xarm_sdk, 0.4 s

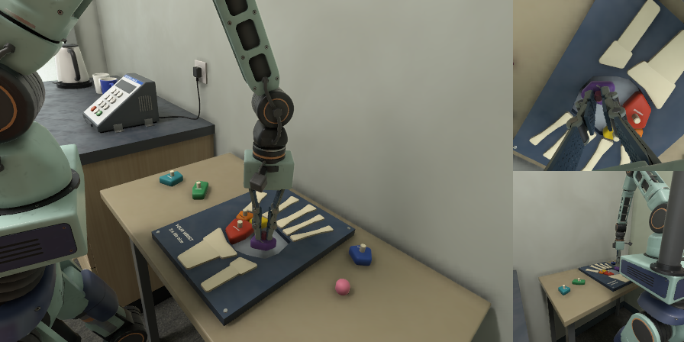R 433 -67 85, 1 0 -100, -90 45 -1, 12. Base. Camera 152 -527 516, 43 77 -47, 89 -46 5
arm.set_servo_cartesian([432.8, -66.8, 85.2, -179.5, 0.0, -116.4])
arm.set_gripper_position(71)
base.move(0.0, 0.0, 0.0)

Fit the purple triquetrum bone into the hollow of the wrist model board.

arm.set_servo_cartesian([430.0, -65.8, 73.2, -179.9, 0.0, -116.4])
arm.set_gripper_position(42)
base.move(0.0, -0.2, 0.0)
